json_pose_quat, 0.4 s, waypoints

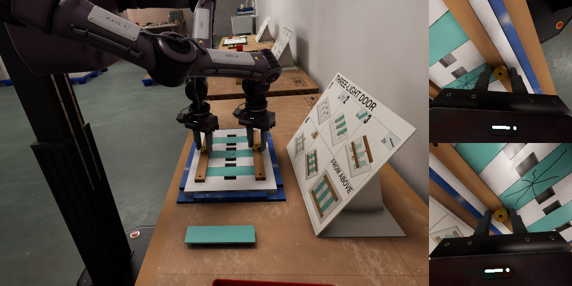R 525 34 47, 0 0 -100, -81 59 0, 37. L 346 36 47, 0 0 -100, -81 59 0, 37. Base. Camera 465 -772 489, -9 88 -46, 99 5 -9
{"right": {"position": [0.525, 0.034, 0.047], "rotation": [0.000, 0.452, -0.892, 0.001], "gripper": 0.037}, "left": {"position": [0.346, 0.036, 0.047], "rotation": [0.000, 0.452, -0.892, -0.002], "gripper": 0.037}, "base": [0.000, 0.000, 0.000]}

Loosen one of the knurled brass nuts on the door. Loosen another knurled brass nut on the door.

{"right": {"position": [0.525, 0.033, 0.048], "rotation": [0.001, 0.212, -0.977, 0.001], "gripper": 0.014}, "left": {"rotation": [0.001, 0.213, -0.977, -0.001], "gripper": 0.014}}
